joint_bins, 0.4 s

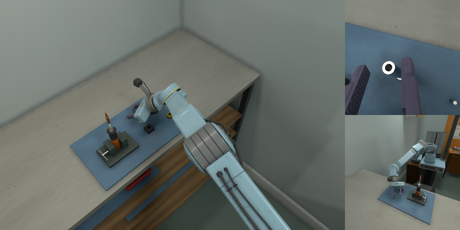R joints 6 70 -26 55 81 56 65, 854 -130 54, 73 36 -57, 44 -90 0, 42. Torso joints 524. Base. Camera 268 225 825, 46 -43 -78, -70 -71 -2

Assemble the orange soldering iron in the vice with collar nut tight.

127 129 130 130 130 126 125 90 128 128 128 128
